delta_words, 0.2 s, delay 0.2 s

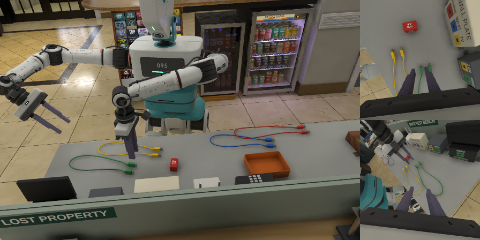R -507 594 812, 70 70 -10, -63 56 -54, 44. L -218 681 733, 0 100 0, -15 0 -99, 32. Base. Camera 762, -3 59 81, 100 5 0

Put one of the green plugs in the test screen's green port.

R right 0 L left 1 down 54 near 2 tipaway 0
